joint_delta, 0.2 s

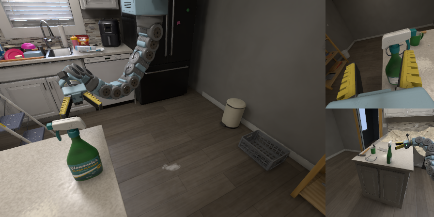R joints 74 14 -4 24 67 -32 139, 586 -457 237, 96 13 -25, 14 -99 1, 92. Torso joints 413. Camera 1127 -414 568, -74 38 -55, 44 90 1

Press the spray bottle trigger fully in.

R486503514491473520498500
